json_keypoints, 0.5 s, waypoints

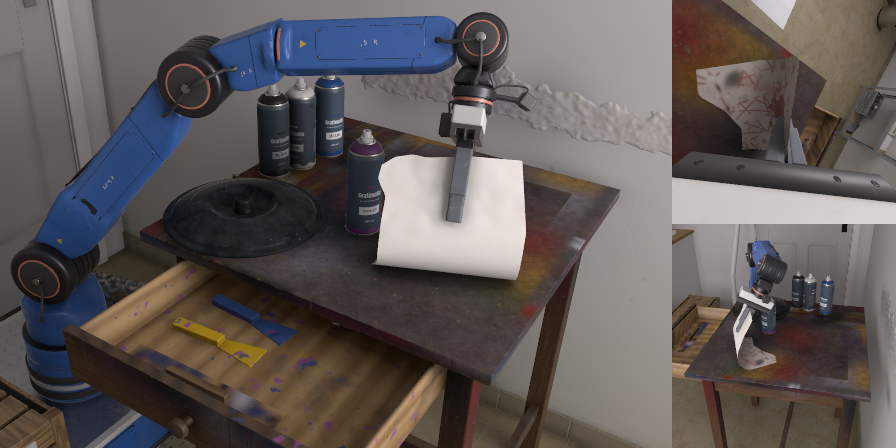R 441 -896 904, -46 -14 -88, -84 -27 48, 2. Camera -533 -1284 1481, 73 46 -50, 54 -84 2
{"arm": {"points": [496.3, -878.7, 1009.2, 450.2, -892.6, 898.8, 432.1, -898.4, 909.2]}}

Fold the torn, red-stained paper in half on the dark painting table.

{"arm": {"points": [574.0, -869.5, 931.1, 487.9, -898.0, 851.9, 476.6, -901.9, 868.1]}}
